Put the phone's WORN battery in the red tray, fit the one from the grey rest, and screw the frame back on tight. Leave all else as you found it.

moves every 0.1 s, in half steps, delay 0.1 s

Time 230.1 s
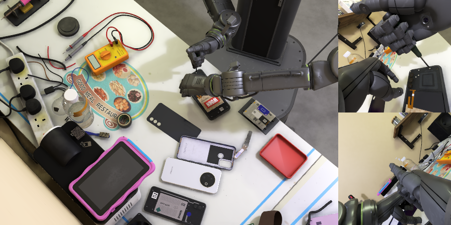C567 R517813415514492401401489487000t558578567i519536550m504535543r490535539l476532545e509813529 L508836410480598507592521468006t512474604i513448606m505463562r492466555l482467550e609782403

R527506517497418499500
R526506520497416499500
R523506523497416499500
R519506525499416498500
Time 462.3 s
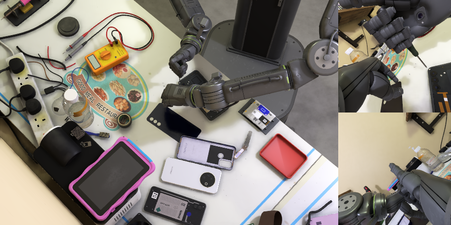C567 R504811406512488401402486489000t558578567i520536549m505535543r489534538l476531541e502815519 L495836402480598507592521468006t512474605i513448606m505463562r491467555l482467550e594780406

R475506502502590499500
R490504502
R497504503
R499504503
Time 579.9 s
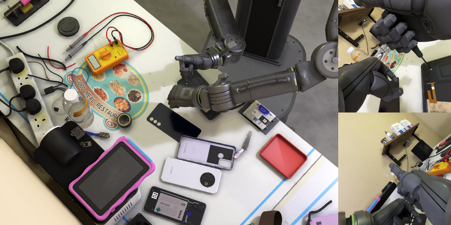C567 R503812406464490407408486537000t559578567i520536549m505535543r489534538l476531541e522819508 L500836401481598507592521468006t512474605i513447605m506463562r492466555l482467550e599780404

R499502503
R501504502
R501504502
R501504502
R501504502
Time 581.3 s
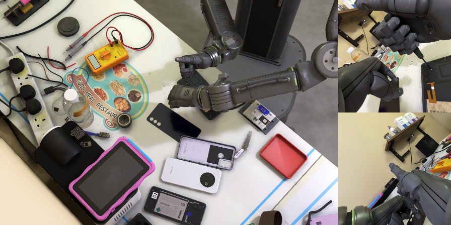C567 R505814405479490403404485523000t559578567i520536549m505535543r489534539l476531541e517818513 L500836401480598507592521468006t512474605i513447605m506463562r492466555l482467550e599780404

R518506506499454498500
R518506506497452499500
R516506508497452499500
R516506508497450499500
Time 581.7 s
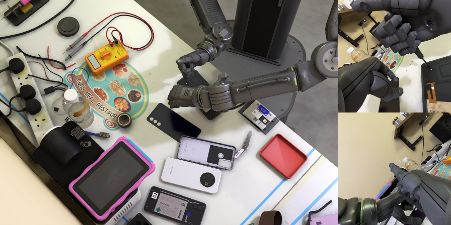C567 R509814406506490401401486496000t559578567i520536549m505535543r489534539l476531541e505816519 L500836401480598507592521468006t512474605i513447605m506463562r492466555l482467550e599780404

R517506510499452498500
R515506511499452498500
R514506512499452498500
R514506514497450499500
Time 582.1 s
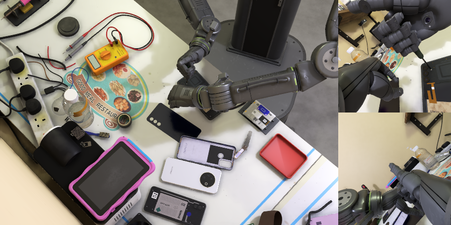C567 R512814407533490406406486468000t559578567i520536549m505535543r489534539l476531541e492811522 L500836401480598507592521468006t512474605i513447605m506463562r492466555l482467550e599780404

R514506514499450498500
R512506514499450498500
R511506515499452498500
R511506517499452498500
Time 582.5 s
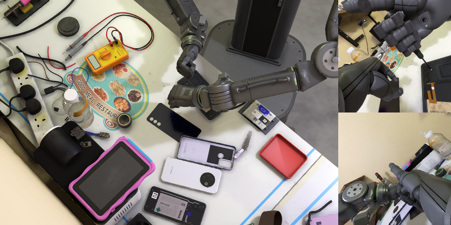C567 R515814409558490419419485443000t559578567i520536549m505535543r489534539l476531541e478804521 L500836401481598507592521468006t512474605i513447605m506463562r492466555l482467550e599780404

R511506517499452498500
R510506518499450498500
R507506517499450498500
R505506517501450497500
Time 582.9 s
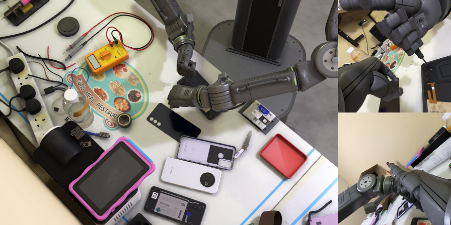C567 R518813412579490439438485423000t559578567i520536549m505535543r489534539l476531541e466795516 L500836401481598507592521468006t512474605i513447605m506463562r492466555l482467550e599780404

R505506517502452499500
R504506520502452499500
R502506521502452499500
R500506522501450497500
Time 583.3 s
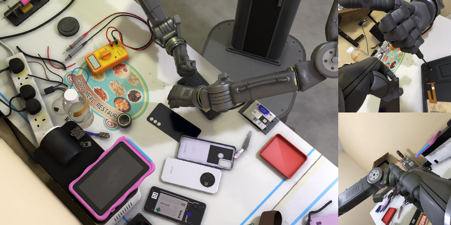C567 R519813416592490463462485409000t559578567i520536549m505535543r489534539l476531541e457786508 L500836401481598507592521468006t512474605i513447605m506463562r492466555l482467550e599780404

R500506520502450499500
R500506520502450499500
R497506519502450499500
R497506519502452499500
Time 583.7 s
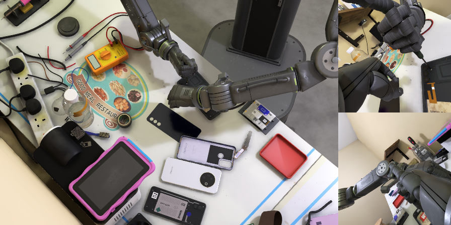C567 R519813419599490491490485402000t559578567i520536549m505535543r489534539l476531541e453781500 L500836401481598507592520468006t512474605i513447605m506463562r492466555l482467550e599780404

R494506518502452499500
R494508518502452499500
R494506516502452499500
R494506516502456499500
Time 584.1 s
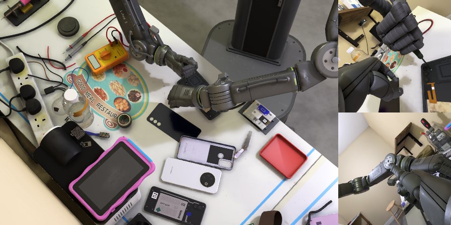C567 R519814423598490519517485403000t559578567i520536549m505535543r489534539l476531541e453779492 L500836401481598506592521468006t512474605i513447605m506463562r492466555l482467550e599780404

R493506514502462499500
hold
R498506505504488500500
R499506503
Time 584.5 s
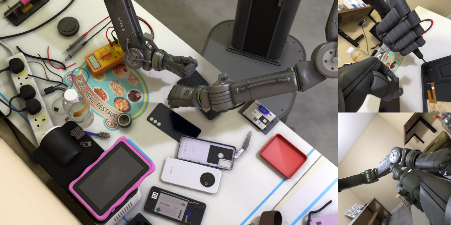C567 R518814425593491535533485407000t559578567i520536549m505535543r489534539l476531541e454778487 L500836401481598507592521468006t512474605i513447605m506463562r492466555l482467550e599780404

hold
R498506501502500499500
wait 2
R501500502
R502496504
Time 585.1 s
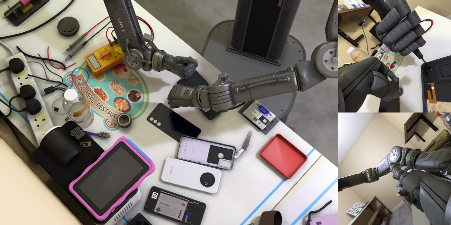C567 R518813425593491535534485407000t559578567i520536549m505535543r489534539l476531541e454778487 L500836401481598507592521468006t512474605i513447605m506463562r492466555l482467550e599780404

R501490502
R501488502
hold
R503494503
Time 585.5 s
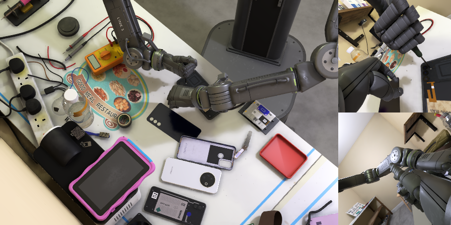C567 R517812425593490535534486407000t559578567i520536549m505535543r489534538l476531541e453777488 L499836401481598507592520468006t512474605i513447605m506463562r492466555l482467550e599780404

hold
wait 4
R504500500
hold
hold
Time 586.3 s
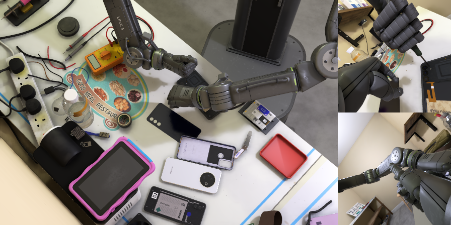C567 R518812425593490535534486407000t559578567i520536549m505535543r489534538l476531541e453777488 L499836401481598507592520468006t512474605i513447605m506463562r492466555l482467550e599780404

hold
R508496488499542498500
R513494473497586499500
R511494463499618498500
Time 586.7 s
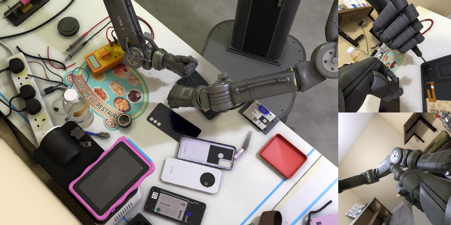C567 R519812423597489523522485404000t559578567i520536549m505535543r489534538l476531541e453778494 L499836401481598507592521468006t512474605i513447605m506463562r492466555l482467550e599780404

R505496461500626500500e534560618
R497500462504628500500e572594620
R491504463504628500500
R479506465504630500500
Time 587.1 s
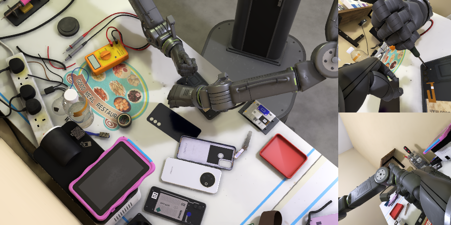C567 R519810413587488453451484414000t559578567i520536549m505535543r489534538l476531541e462792513 L499836401481598507592520468006t512474605i513447605m506463562r492466555l482467550e599780404

R468506470504632500500e706636572
R458506478506634498500e721616531
R456508484506634498500e723592482
R455510491505632496500e704568438
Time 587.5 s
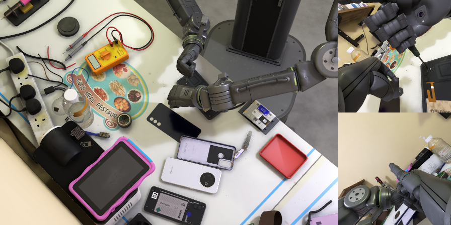C567 R512811407531488406406484471000t559578567i520536549m505535543r489534538l476531541e497813521 L500836401481598507592521468006t512474605i513447605m506463562r492466555l482467550e599780404

R459508495503626497500e679544410
R474506500501590497500
hold
R497502503
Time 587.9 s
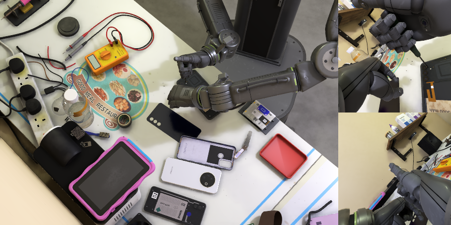C567 R503812405468489406407486533000t559578567i520536549m505535543r489534538l476531541e520819509 L500836401481598507592521468006t512474605i513447605m506463562r492466555l482467550e599780404

R500504504
R500504504500502500500
R501504502
hold
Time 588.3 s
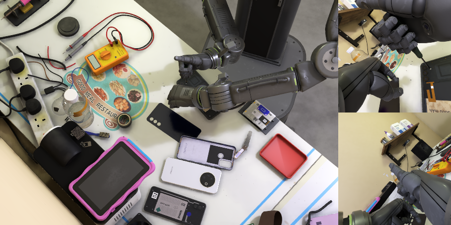C567 R503813406464489407408486537000t559578567i520536549m505535543r489534538l476531541e521819508 L500836401481598507592521468006t512474605i513447605m506463562r492466555l482467550e599780404

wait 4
R501502502
R502504504
R505504502500490500500
R508504503500480500500
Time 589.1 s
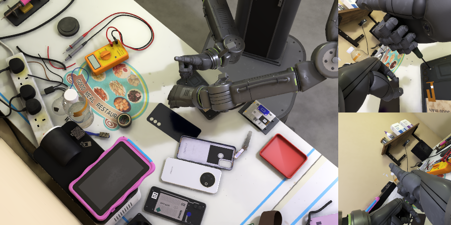C567 R503813406464490407408485537000t559578567i520536549m505535543r489534539l476531541e521819509 L500836401481598507592521468006t512474605i513447605m506463562r492466555l482467550e599780404

R512504502498470501500
R514504503497462499500
R517504504497452499500
R519504505497444499500
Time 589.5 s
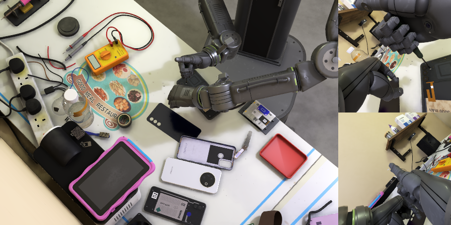C567 R505813405481490402403485520000t559578567i520536549m505535543r489534539l476531541e513818514 L500836401480598507592521468006t512474605i513447605m506463562r492466555l482467550e599780404

R523504508498434501500
R526504511500428500500
R526504515500422500500e365450524
R527504517499418498500
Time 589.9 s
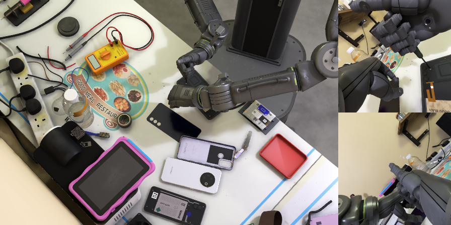C567 R510813406519490402403485483000t559578567i520536549m505535543r489534539l476531541e495812521 L500836401480598507592521468006t512474605i513447605m506463562r492466555l482467550e599780404

R526504520497416499500
R522504521499414498500
R521504524500416500500
R516504523502420499500
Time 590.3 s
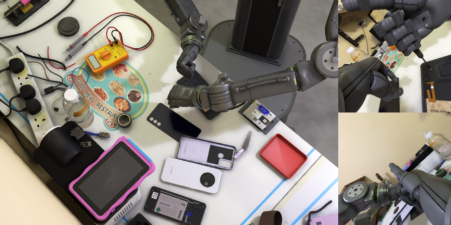C567 R516813410563489423422485439000t559578567i520536549m505535543r489534538l476531541e472800519 L499836401481598507592521468006t512474605i513447605m506463562r492466555l482467550e599780404

R512506523502428499500
R507504523502434499500
R505504522499442498500
R504504520499446498500
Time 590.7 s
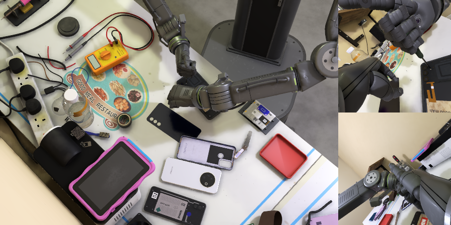C567 R519813414589490455454485413000t559578567i520536549m505535543r489534538l476531540e458787509 L500836401481598507592520468006t512474605i513447605m506463562r492466555l482467550e599780404

R503504518501450497500
R503504518502452499500
R501504517502452499500
R499506518499452498500
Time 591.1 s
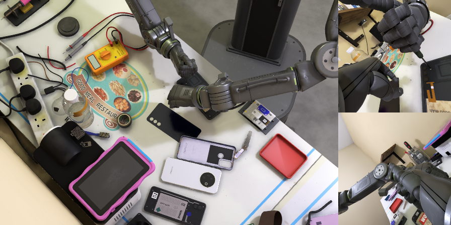C567 R519813418598491481480485403000t559578567i520536549m505535543r489534538l476531540e454781502 L499836401481598507592520468006t512474605i513447605m506463562r492466555l482467550e599780404

R499504518499452498500
R497504519501452497500
R496504517502452499500
R495504515502452499500
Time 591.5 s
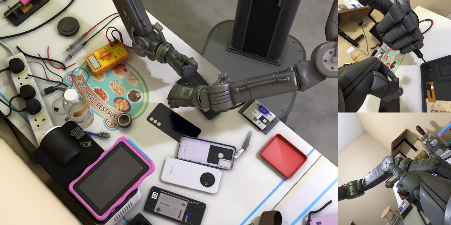C567 R519813422599491509507485401000t559578567i520536549m505535543r489534539l476531541e453778494 L500836401481598507592520468006t512474605i513447605m506463562r492466555l482467550e599780404

R495504513502456499500
R494504511501464497500
R497500508501476497500
R500496506
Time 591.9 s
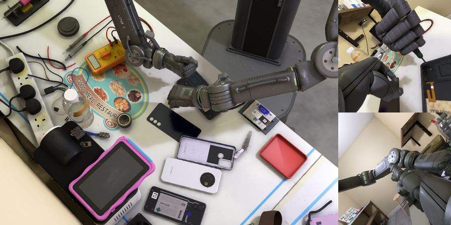C567 R518813425594491532531486406000t559578567i520536549m505535543r489534539l476531541e453778487 L500836401481598507592520468006t512474605i513447605m506463562r492466555l482467550e599780404

R503492503
R503490501
R503490501
hold
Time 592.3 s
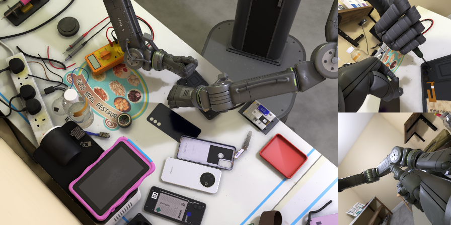C567 R518812425593490535534486407000t559578567i520536549m505535543r489534538l476531541e453777487 L499836401481598507592520468006t512474605i513447605m506463562r492466555l482467550e599780404

hold
hold
hold
R508498488500542500500
R513494473497586499500
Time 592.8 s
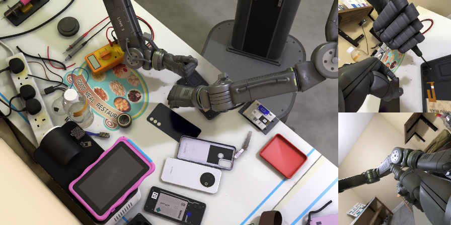C567 R518812425593490534533486407000t559578567i520536549m505535543r489534538l476531541e453777489 L499836401481598507592520468006t512474605i513447605m506463562r492466555l482467550e599780404

R511494463500618500500
R505496461502628499500e532562619
R497502462504628500500e571594618
R491504463504628500500e618624615
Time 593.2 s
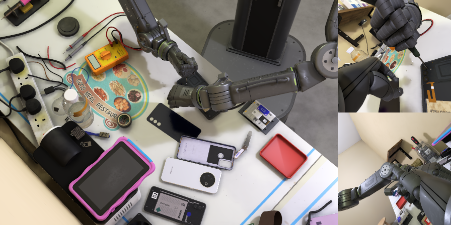C567 R519810416594488470468483407000t559578567i520536549m505535543r489534538l476531541e457786508 L499836401481598507592520468006t512474605i513447605m506463562r492466555l482467550e599780404

R480504467504628500500e664640600
R469506472504632500500e699636571
R460508478506634498500e716620529
R456508484506634498500
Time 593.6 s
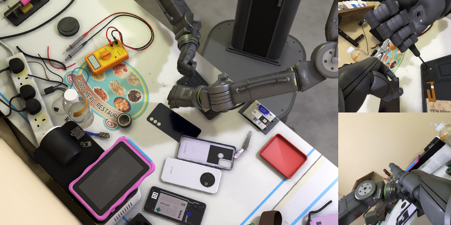C567 R514810408549488414413484453000t559578567i520536549m505535543r489534538l476531541e486809521 L500836401481598507592520468006t512474605i513447605m506463562r492466555l482467550e599780404

R455510491505632496500
R459508495503626497500
R474506500501590497500
R490504502502548499500
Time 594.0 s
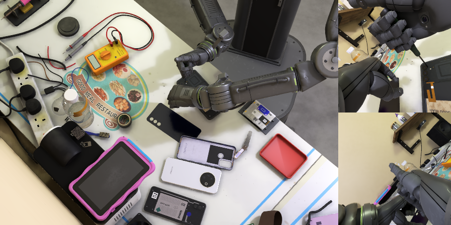C567 R504812405477489403404485525000t559578567i520536549m505535543r489534538l476531541e518818510 L500836401481598507592521468006t512474605i513447605m506463562r492466555l482467550e599780404

R497504503
hold
R501504502
hold
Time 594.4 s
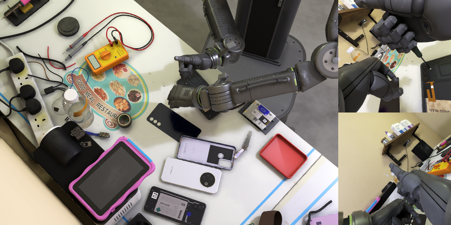C567 R503813406464490407408485537000t559578567i520536549m505535543r489534538l476531541e521819508 L500836401481598507592521468006t512474605i513447605m506463562r492466555l482467550e599780404

R503502501
hold
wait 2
R499502503
hold
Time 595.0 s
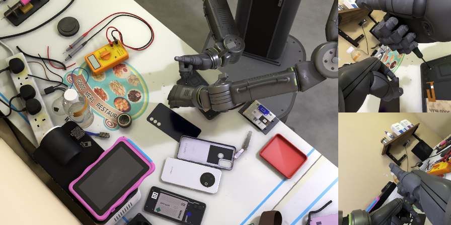C567 R503813406464490407408485537000t559578567i520536549m505535543r489534539l476531541e521819508 L500836401481598507592521468006t512474605i513447605m506463562r492466555l482467550e599780404

R502504504
R505504502498492501500
R508504503498482501500
R510504502498470501500
R514504503499460498500
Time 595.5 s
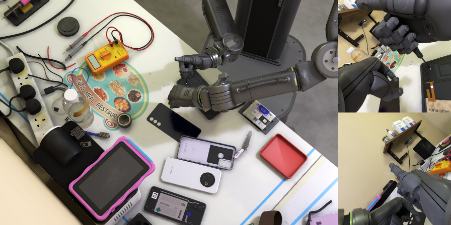C567 R504813406472490404405485529000t559578567i520536549m505535543r489534539l476531541e518818511 L500836401480598507592521468006t512474605i513447605m506463562r492466555l482467550e599780404

R517504504499452498500
R519504505498444501500e410482540
R523504508498436501500e391474539
R526504511497428499500
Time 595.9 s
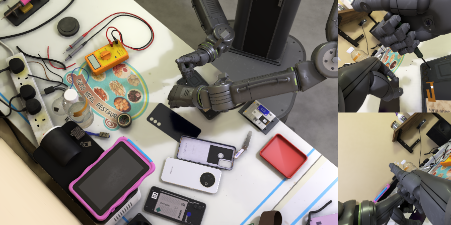C567 R508813406503490401401485499000t559578567i520536549m505535543r489534539l476531541e505816518 L500836401480598507592521468006t512474605i513447605m506463562r492466555l482467550e599780404

R526504515499422498500
R527504517499416498500
R526504520498416501500
R523504523500416500500
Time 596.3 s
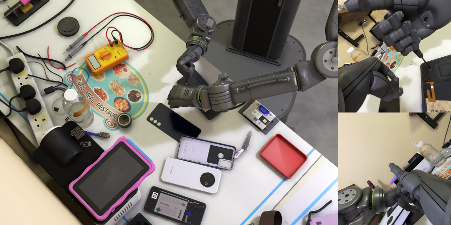C567 R514813408548490413412485454000t559578567i520536549m505535543r489534539l476531541e483807521 L500836401481598507592521468006t512474605i513447605m506463562r492466555l482467550e599780404

R519504525499418498500
R516504523501420497500
R512504523502426499500
R509506522502434499500
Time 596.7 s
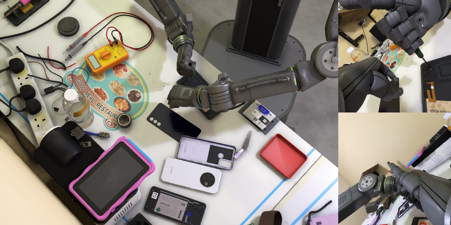C567 R518813413582490443442485420000t559578567i520536549m505535543r489534538l476531540e463793514 L499836401481598507592520468006t512474605i513447605m506463562r492466555l482467550e599780404

R504504520500442500500
R504504520499448498500
R501504519501450497500
R501504519501452497500
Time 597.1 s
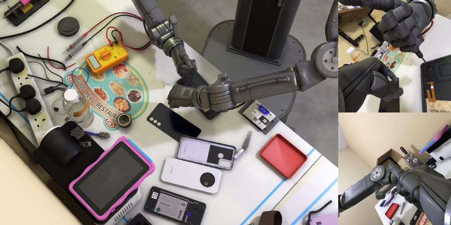C567 R519813417595491471470485406000t559578567i520536549m505535543r489534538l476531540e455784506 L500836401481598507592520468006t512474605i513447605m506463562r492466555l482467550e599780404

R501504517501452497500
R501504517499452498500
R499504518501452497500
R496504517501452497500
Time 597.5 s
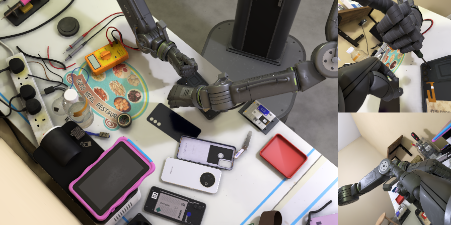C567 R519813421600491498497485401000t559578567i520536549m505535543r489534538l476531540e453780498 L499836401481598507592520468006t512474605i513447605m506463562r492466555l482467550e599780404

R496504517502452499500
R495504515502452499500
R495504515502456499500
R495504513501464497500
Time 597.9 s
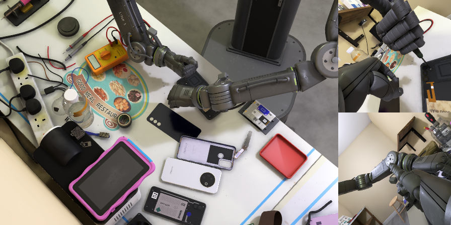C567 R518813424596491525524486404000t559578567i520536549m505535543r489534539l476531541e453778490 L500836401481598507592520468006t512474605i513447605m506463562r492466555l482467550e599780404

R498500510501476497500
R500496504
R503492503
R503490501
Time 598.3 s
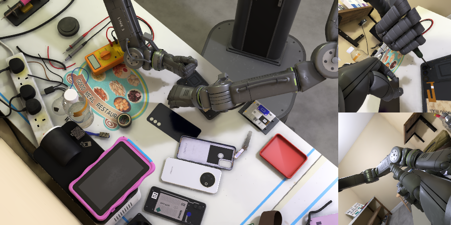C567 R518813425593490535533486407000t559578567i520536549m505535543r489534538l476531540e453778487 L499836401481598507592520468006t512474605i513447605m506463562r492466555l482467550e599780404

hold
R503494501
hold
hold
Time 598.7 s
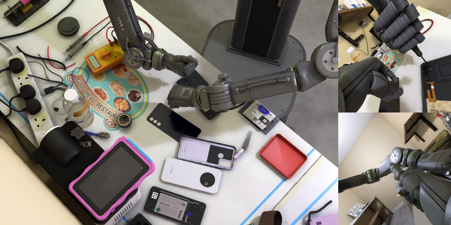C567 R518812425593490535533486407000t559578567i520536549m505535543r489534538l476531540e453777487 L499836401481598507592520468006t512474605i513447605m506463562r492466555l482467550e599780404

hold
R508496488498542501500
R513494473497586499500
R511494463499618498500
R503498462502626499500e534560618
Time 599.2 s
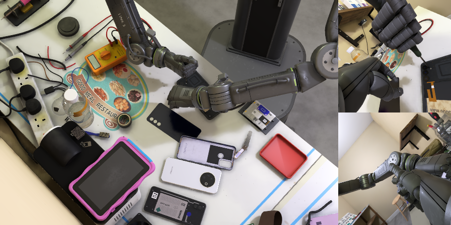C567 R519811421599489507505484401000t559578567i520536549m505535543r489534538l476531540e453780499 L499836401481598507592521468006t512474605i513447605m506463562r492466555l482467550e599780404

R497502462504628500500e571592618
R491504463504628500500
R480504467504630500500
R468506470504632500500e699636571
